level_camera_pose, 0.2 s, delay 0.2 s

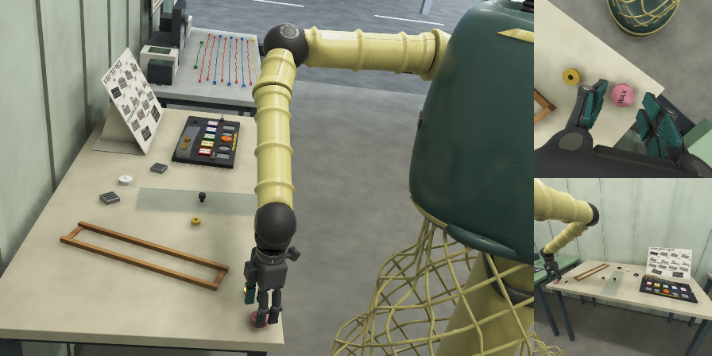R 93 789 827, 0 100 1, 37 0 -93, 59. Base. Camera 835, 6 48 87, 99 -13 0
R523697457500600501537500407059 B500500500

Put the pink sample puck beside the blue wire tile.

R523702457500600500537500407059
